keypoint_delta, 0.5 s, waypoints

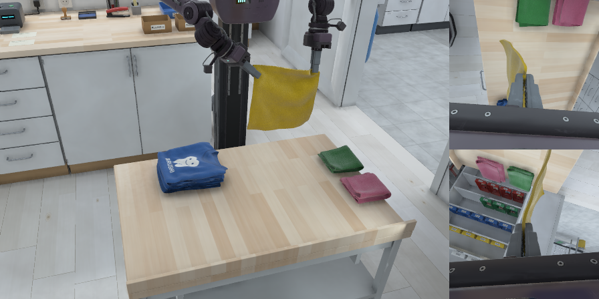R 113 570 1275, 76 65 3, -35 38 86, 3. L 317 572 1333, -2 96 -27, 25 -26 -93, 3. Base. Camera 1713, 1 56 83, 100 -2 0

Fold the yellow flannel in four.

R499500500499502503502498496 L499500500500501504502499495 B482537500
